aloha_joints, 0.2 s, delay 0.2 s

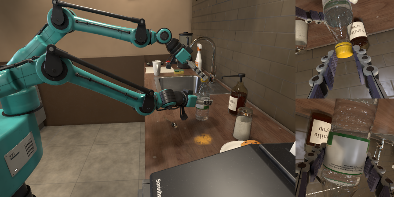R joints -18 77 121 46 25 -50, 920 188 98, 77 57 -29, -59 81 -1, 62. L joints 2 51 104 6 45 -8, 906 186 225, 70 -5 -71, 7 100 0, 30. Torso joints 229. Camera 644 -646 447, 0 93 -36, 100 -2 -4
[0.028, 0.890, 1.816, 0.097, 0.787, -0.135, 0.26, -0.310, 1.346, 2.115, 0.812, 0.431, -0.870, 0.53, 0.229]

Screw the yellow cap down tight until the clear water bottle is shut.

[0.135, 0.998, 1.724, 0.538, 0.956, -0.805, 0.00, -0.305, 1.349, 2.112, 0.845, 0.444, -0.898, 0.45, 0.229]
